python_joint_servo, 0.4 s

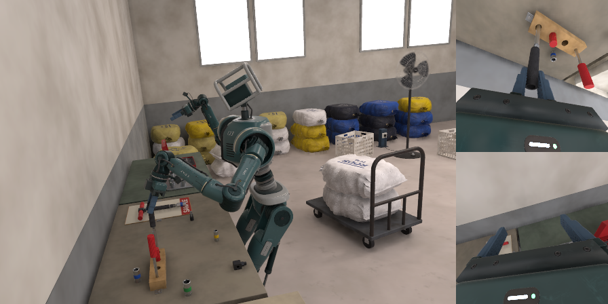R joints 4 67 59 127 -109 95 17, 366 -483 463, 90 -15 -40, -14 -99 5, 110. L joints 52 53 -32 105 55 -102 43, 523 344 227, 41 9 -91, -23 97 -1, 21. Torso joints 403. Base. Camera 416 1596 747, -17 -95 -25, -98 20 -9
right.servo_j([0.067, 1.173, 1.034, 2.220, -1.907, 1.654, 0.296])
right.gripper.move(0.110)
left.servo_j([0.916, 0.920, -0.561, 1.839, 0.955, -1.787, 0.756])
left.gripper.move(0.021)
torso.move(0.403)
base.move(0.000, 0.000, 0.000)

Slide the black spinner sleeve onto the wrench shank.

left.servo_j([0.881, 0.926, -0.563, 1.842, 0.942, -1.754, 0.758])
left.gripper.move(0.000)
